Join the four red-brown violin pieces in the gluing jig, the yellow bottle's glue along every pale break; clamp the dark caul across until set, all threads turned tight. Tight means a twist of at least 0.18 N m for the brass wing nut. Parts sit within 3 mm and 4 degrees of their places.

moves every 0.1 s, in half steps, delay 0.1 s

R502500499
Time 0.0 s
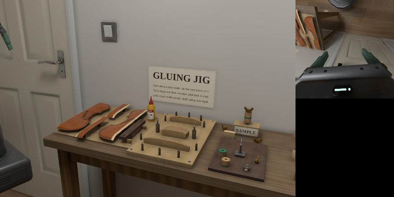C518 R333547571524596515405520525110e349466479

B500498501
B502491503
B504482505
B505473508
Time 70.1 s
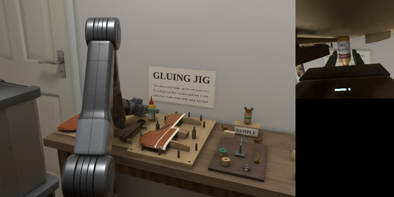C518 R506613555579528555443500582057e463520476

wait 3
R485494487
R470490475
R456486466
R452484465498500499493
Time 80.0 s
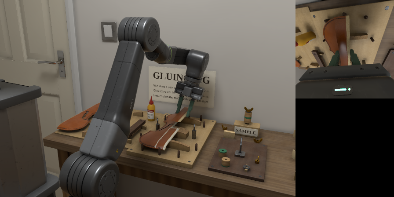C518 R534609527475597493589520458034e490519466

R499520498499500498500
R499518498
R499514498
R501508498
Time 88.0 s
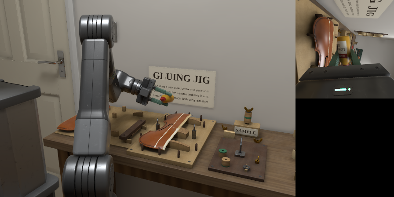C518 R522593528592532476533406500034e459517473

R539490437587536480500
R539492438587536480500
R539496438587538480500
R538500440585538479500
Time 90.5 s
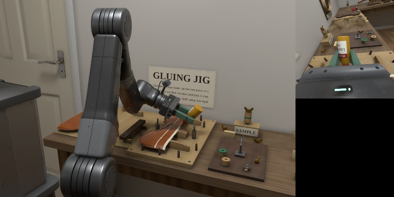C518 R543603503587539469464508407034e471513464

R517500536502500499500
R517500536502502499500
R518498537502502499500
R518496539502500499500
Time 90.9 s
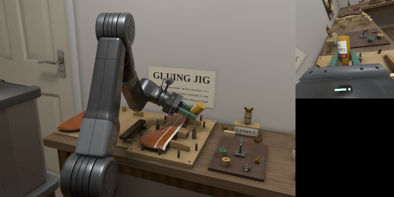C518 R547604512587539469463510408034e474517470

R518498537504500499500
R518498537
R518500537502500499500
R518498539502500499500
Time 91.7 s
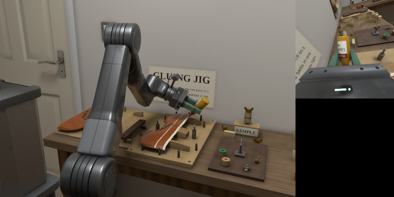C518 R555604528587539470462514409034e478525479

R510500522
R510500522
R510502522
R510504522502502499500
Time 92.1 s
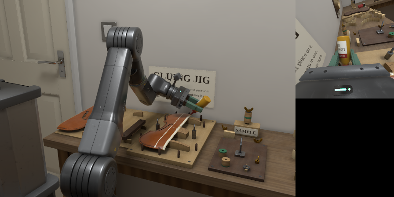C518 R557604533587539470462515409034e479527482

R511504520
R511506520
R508504517
R507502512502500501500
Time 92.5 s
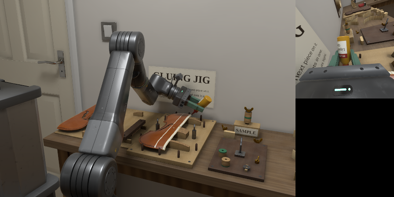C518 R559606538587539469461516409034e480531486

R504500507
R502498501
R499490498
R499482498
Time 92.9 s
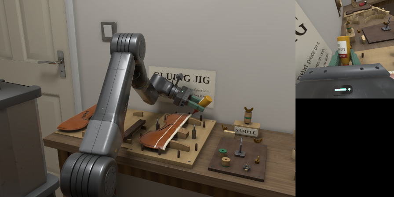C518 R560606539587539470461516409034e481532487

R499486498
hold
hold
R496480499
R487462500498500499500
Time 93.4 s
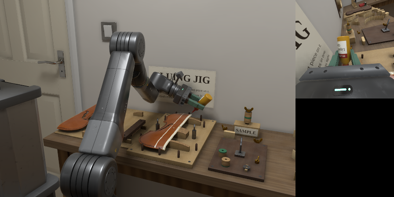C518 R560604539587539470461516409034e481531486

R467456505493496502500
R449466510484492504500
R440478512462482510500
R440486512439472517500
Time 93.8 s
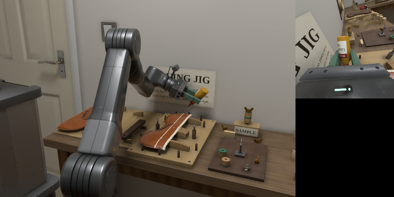C518 R552596541587539470465507407034e475528484

R443492510424466524500
R443496510418462524500
R442498512414460523500
R445500511412460522500
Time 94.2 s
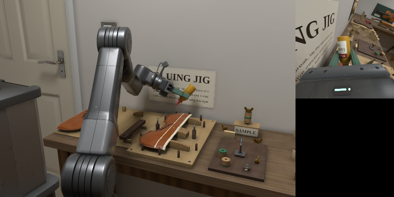C518 R541595543588537472489458410034e470527484

R447504510412462522500
R449504510412462522500
R451506511412462522500
R454506509411462520500
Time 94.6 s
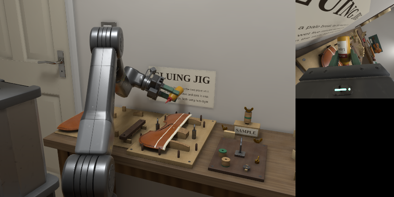C518 R529595546590535474521413456034e463527485

R454508507411462520500
R456510508411464518500
R458512509409464517500
R458514509409464517500
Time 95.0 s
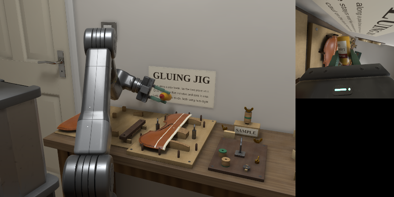C518 R520597549592533477538411525034e458528487

R460514507412466516500
R465516506414468515500
R471518506421470512500
R476520503430474511500
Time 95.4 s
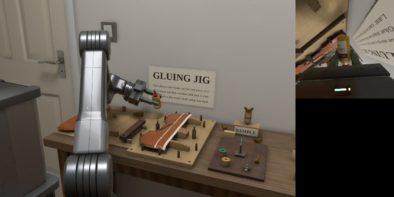C518 R510602551593530480531459586034e452531489

R483520501441480508500
R491522502455484505500
R496528501474490503500
R499532498489496501500
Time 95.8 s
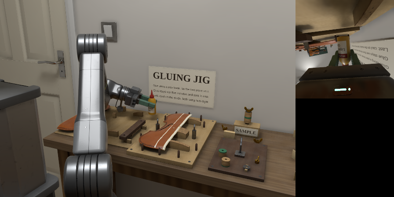C518 R507606552594528482520495598034e451533491

R501530496
R501522496
R501512498
R501504498500500500522
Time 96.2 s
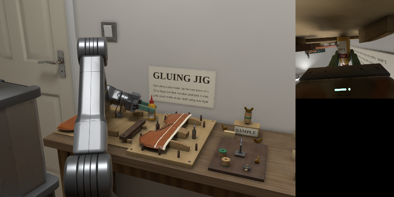C518 R507612552595527483518500598034e451537494

hold
hold
hold
hold
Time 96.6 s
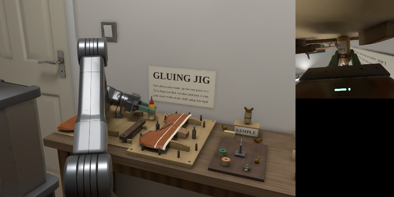C518 R507613552595527483518500598044e450537494

hold
hold
hold
R501498498500500500473
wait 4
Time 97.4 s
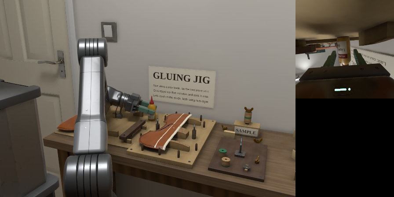C518 R507613552595527483518500598049e450537494

hold
hold
hold
R501480498
R501462496504500501500
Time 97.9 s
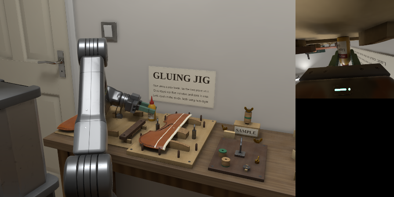C518 R507613552595527483518500598034e450537494

R502454494515504500500
R505456489528510496500
R514458479548518491500
R525460466568524489500
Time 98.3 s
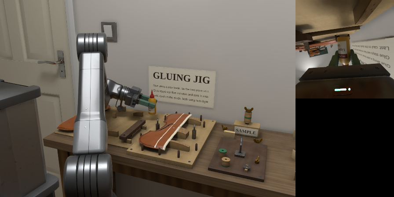C518 R508604551594528482523485596034e451532490

R532464455581528488500
R536470448586530485500
R539472445588534484500
R540476443590534485500
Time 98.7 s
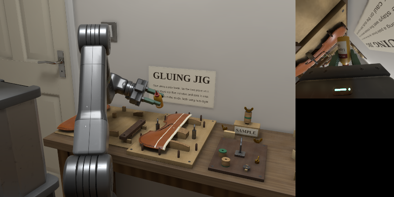C518 R515596540593530479537427557034e456523481

R540480441590534485500
R541482439588534484500
R542484441587536482500
R542486441587536482500
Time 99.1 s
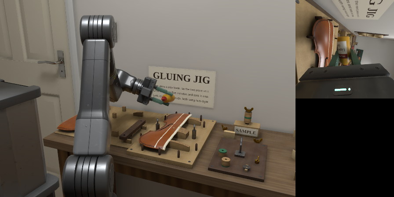C518 R523593529592533477534406500034e459518474

R542490441587536482500
R541492439587538480500
R540496441587538480500
R539500445585538479500
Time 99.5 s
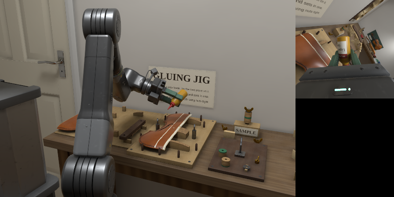C518 R533591515590536473507429430034e465512464

R537502446583538479500
R533508451579536479500
R526512460570532481500
R520516468561530483500
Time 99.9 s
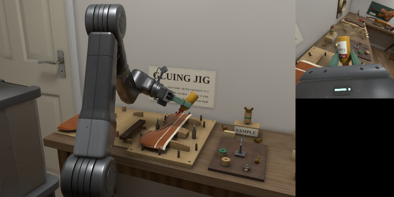C518 R540593505588538471478479405034e468510459

R515520477548524487500
R508522486536518490500
R502522492521510494500
R499520498
